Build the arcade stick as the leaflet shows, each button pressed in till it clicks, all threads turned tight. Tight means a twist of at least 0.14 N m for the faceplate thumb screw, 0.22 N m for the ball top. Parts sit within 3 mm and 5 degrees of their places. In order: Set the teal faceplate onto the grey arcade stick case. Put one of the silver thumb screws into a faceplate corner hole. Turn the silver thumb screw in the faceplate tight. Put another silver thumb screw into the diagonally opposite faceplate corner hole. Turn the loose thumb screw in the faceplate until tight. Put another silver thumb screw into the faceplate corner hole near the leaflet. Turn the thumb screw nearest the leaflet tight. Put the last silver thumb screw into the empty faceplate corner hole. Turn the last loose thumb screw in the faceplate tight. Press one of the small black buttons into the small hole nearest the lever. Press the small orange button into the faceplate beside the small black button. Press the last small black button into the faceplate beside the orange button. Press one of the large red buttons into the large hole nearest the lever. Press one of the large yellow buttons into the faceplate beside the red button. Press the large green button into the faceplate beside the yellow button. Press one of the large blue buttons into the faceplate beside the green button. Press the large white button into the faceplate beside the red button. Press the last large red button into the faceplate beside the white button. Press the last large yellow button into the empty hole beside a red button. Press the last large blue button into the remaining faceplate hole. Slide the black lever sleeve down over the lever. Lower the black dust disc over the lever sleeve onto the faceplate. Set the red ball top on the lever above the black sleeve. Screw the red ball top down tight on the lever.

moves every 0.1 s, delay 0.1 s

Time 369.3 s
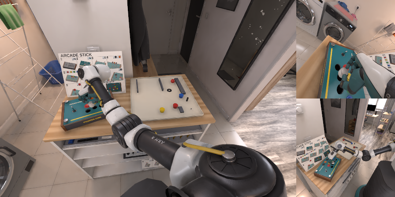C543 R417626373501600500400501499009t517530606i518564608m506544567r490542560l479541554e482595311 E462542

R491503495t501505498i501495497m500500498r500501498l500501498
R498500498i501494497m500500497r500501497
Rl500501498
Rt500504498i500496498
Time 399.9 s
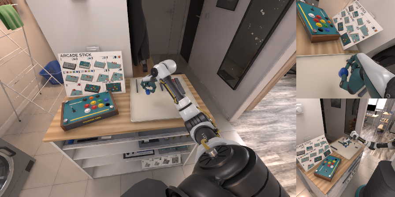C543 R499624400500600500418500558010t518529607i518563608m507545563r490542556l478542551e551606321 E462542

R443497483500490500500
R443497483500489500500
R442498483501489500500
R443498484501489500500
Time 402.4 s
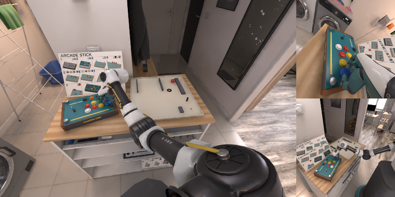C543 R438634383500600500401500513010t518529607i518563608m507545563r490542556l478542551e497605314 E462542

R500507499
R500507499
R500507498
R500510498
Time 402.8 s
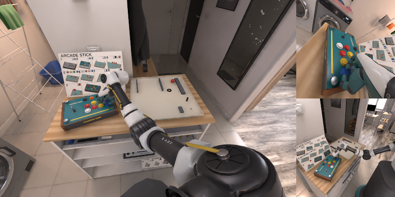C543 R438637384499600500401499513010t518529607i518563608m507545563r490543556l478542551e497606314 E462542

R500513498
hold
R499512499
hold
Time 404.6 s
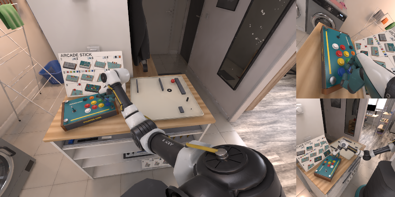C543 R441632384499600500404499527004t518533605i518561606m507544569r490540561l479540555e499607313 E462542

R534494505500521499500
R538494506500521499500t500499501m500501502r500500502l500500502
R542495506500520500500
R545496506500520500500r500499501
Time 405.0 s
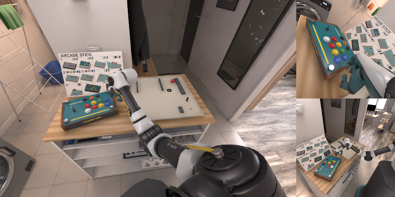C543 R455630386500600500415500553009t518529606i518564608m507543573r490541565l478540559e506614310 E462542

R549497507500520500500
R551497508500520499500l501499500
R553497508500520499500
R554497508500520499500
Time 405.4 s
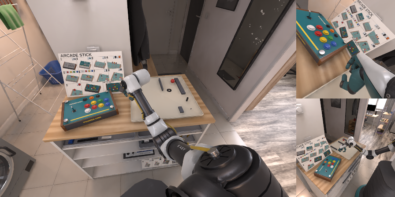C543 R474629389500600500433500574009t518529607i518564608m507543574r490540566l479539559e521618310 E462542

R556498508500520500500
R556498508500520500500
R557499508500520500500
R557499509500520500500
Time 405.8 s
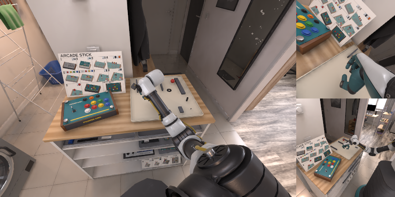C543 R496629393500600500455500589009t518529607i518564608m507543574r490540566l479539559e541618311 E462542

R556499509500520500500
R556499508500520499500
R556500508500519499500
R556500508500519500500
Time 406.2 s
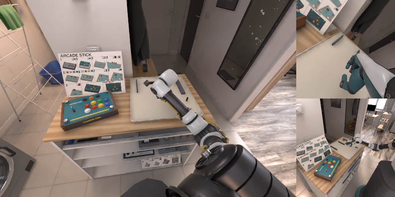C543 R518629397500600500481500598009t518529607i518564608m507543574r490540566l479539559e563611311 E462542

R556501509500520500500
R556501509500521500500
R554502508500521500500
R553503508500520500500
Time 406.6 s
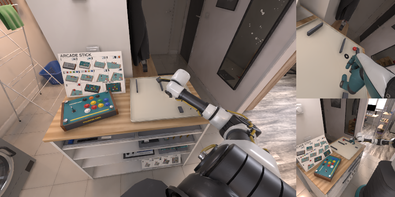C543 R540631401500600500508500600009t518529607i518564608m507543574r490540566l479539559e583596310 E462542

R550504508500520500500
R547504507500520499500
R543506506500521499500
R538507505500521500500
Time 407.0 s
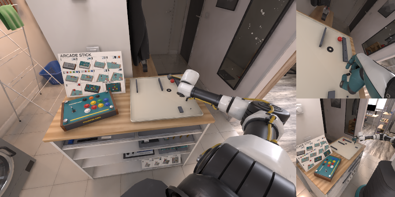C543 R559633404500600500535500594009t518529607i518564608m507543574r490540566l479539559e593578310 E462542

R530510504501521500500
R521511502501519499500
R510509500500512499500
hold
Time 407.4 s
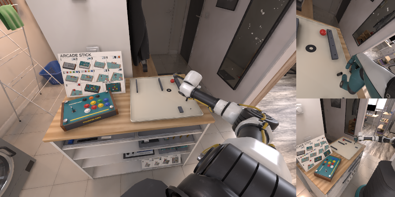C543 R571637406499600500559500581009t518529607i518564608m507543574r490540566l479539559e590586310 E462542

hold
hold
R499498498500500500500
R500500499
R500509500
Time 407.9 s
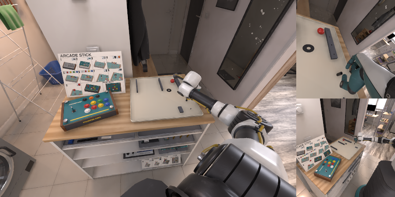C543 R571638406500600500560500580009t518529607i518564608m507543574r490540566l479539559e588589310 E462542

R500519500
R499521500
R500515499
R500507499
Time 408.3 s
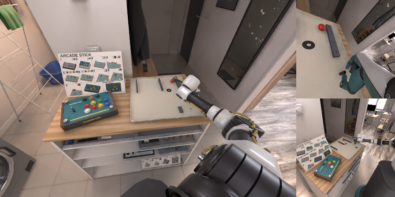C543 R571645406500600500560500580009t518529607i518564608m507543574r490540566l479539559e584595309 E462542

hold
hold
Rt500505500i501495500
R499498499
Ri501495500
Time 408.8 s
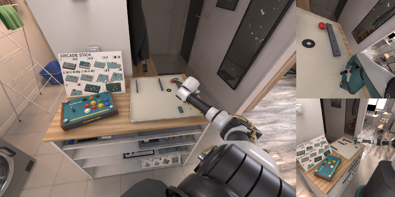C543 R571646406500600500560500580008t518530607i518564608m507543574r490540566l479539559e583597308 E462542

Rt500502500i500495500
Ri500495500
Rt500497499i500499499
Rt500500498i500498498m500500499r500500499l500500499
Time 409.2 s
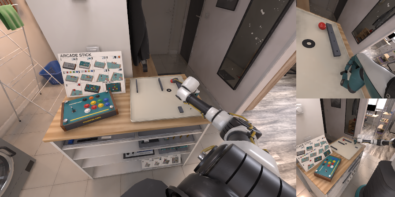C543 R571646406500600500560500580002t517534607i518558609m507543574r490540566l479539559e583597308 E462542

Rt501503497i501497497m500500497r500500497l500500497
Rl501500497
Ri501496498m500500497r500500497
Rt500503499i501495498m500500497r500500497l501501497
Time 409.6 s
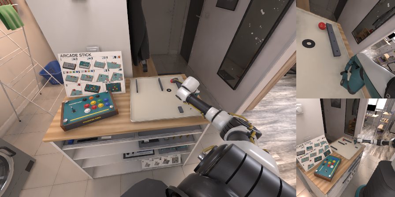C543 R571646406500600500560500580001t518534605i519557607m507544571r490540564l479539557e583597308 E462542

Rm500500497
Rm500500497r500500497
Rm500500497r500500497l500500498
R500496499
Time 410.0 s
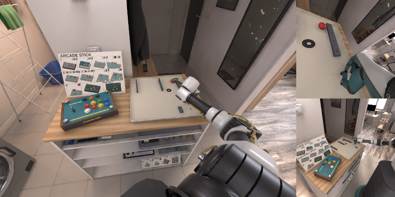C543 R571646406500600500560500580001t518534605i519557608m507544568r490540561l479540554e583597308 E462542

R500491499m500500497r500501497l500500498
R500486499
R499483499
R498479499500498500500t499502499m500501498r500501499l500501499
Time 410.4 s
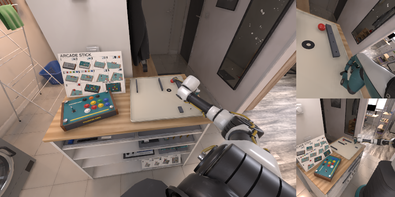C543 R571644406500600500560500580001t518535605i519557608m507544565r490541557l479540552e584595309 E462542

R495471500500493500500
R487466501500488500500
R475466502500483500500r499501499l500501499
R463469503500480500500
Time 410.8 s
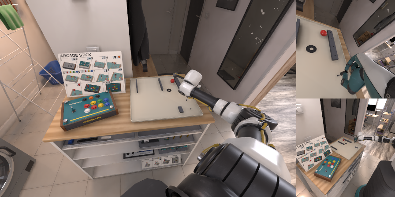C543 R569634407500600500553500585001t518535606i519557608m507545563r490541557l479541551e590584310 E462542

R453472505500479500500
R447477505500480500500
R442481505499481500500
R441484504500482500500
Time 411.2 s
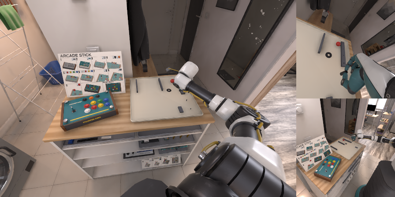C543 R553624409500600500529500596001t517535606i519557608m507545563r490542556l478542551e584589314 E462542

R441486503500482500500
R442488502500482500500
R442489501500483500500
R441490500500483500500
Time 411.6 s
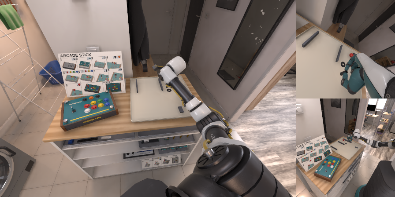C543 R530618410500600500504500600001t517535606i519557608m507545563r490542556l478542551e562603319 E462542

R441491499500483500500
R441491498500483500500
R441492497501484500500
R441493496501484501500
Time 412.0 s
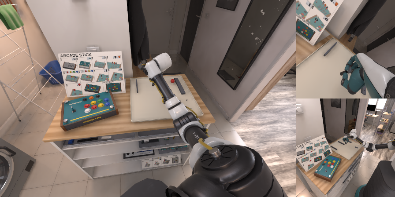C544 R507615410500600499481501598001t517535606i519557608m507545563r490542556l478542551e539607323 E462542

R441494495500484501500
R442494494500483500500
R441494494501483500500
R442495493501483500500
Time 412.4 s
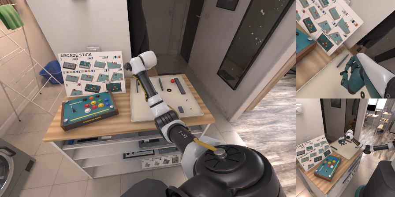C543 R484614409500600499460501591001t517535606i519557608m507545563r490542556l478542551e520605323 E462542

R441496491500482500500
R442497490500481500500
R442498489500480501500
R446499489500480501500
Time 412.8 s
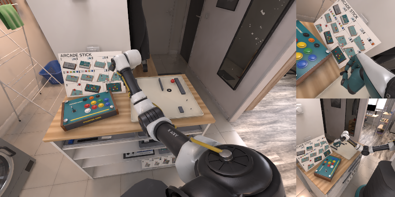C543 R461613407501600500438501579001t517535606i519557608m507545563r490542556l478542551e504599323 E462542

R449500488501480501500
R458503489501480500500
R468506490500480500500
R480505493500484501500
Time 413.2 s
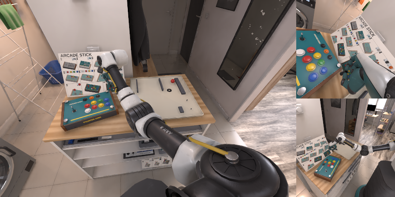C543 R441614403500600500419500559001t517535606i519557608m507545563r490542556l478542551e493591322 E462542

R491502495500491501500
hold
R500498498t501502500i501495497r500501500
hold
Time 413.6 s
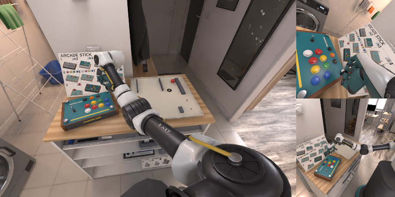C544 R436616401500600500411500546001t517535606i519557608m507545563r490542556l478542551e491587323 E462542

B500500501
Rt501504499i501494497 B498498509
B496495524
B493492542
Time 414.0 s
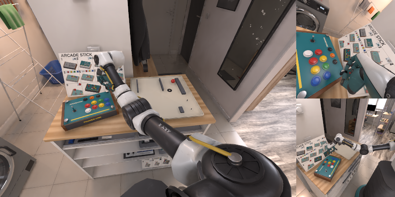C544 R436616401500600500411500546001t518534606i519556608m507545563r490543556l478542550e491587323 E462542

B491490556
B490488565
B490487568
B490488567
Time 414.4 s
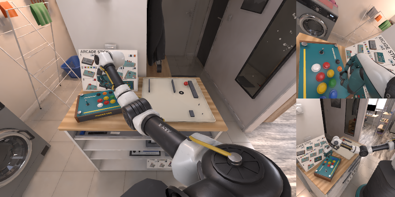C543 R436616401500600500411500546001t518534607i520556608m507545563r490543556l478542550e491587323 E462542

B491490559
B493492547
B495494531
B498497514
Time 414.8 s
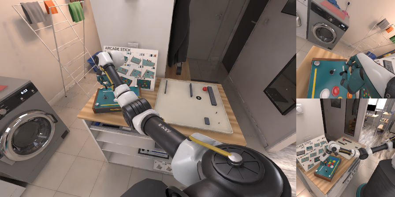C543 R436616401500600500411500546001t518534607i520556608m507545563r490543556l478542550e491587323 E462542

hold
hold
hold
hold
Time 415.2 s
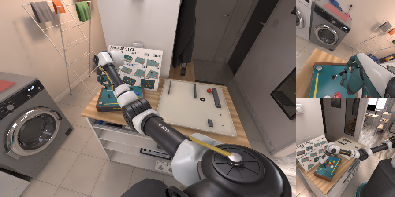C544 R436616401500600500411500546001t518534607i520556608m507545563r490543556l478542550e491587323 E462542

hold
R501504497505500500500
R502509496510500500500
R501512495509500500500
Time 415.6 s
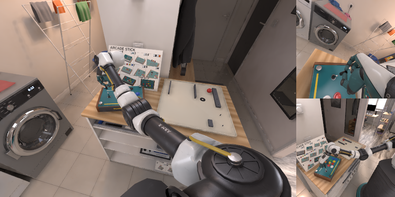C543 R436616402500600502411499546001t518534607i520556608m507545563r490543556l478542550e491589322 E462542

R501508496
hold
R500501499501500500500
R500499499
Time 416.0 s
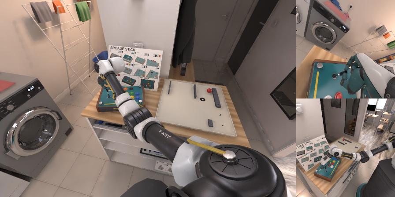C543 R437620401500600510411495546001t518534607i520556608m507545563r490543556l478542550e492595319 E462542

hold
hold
R500501498
R499505498
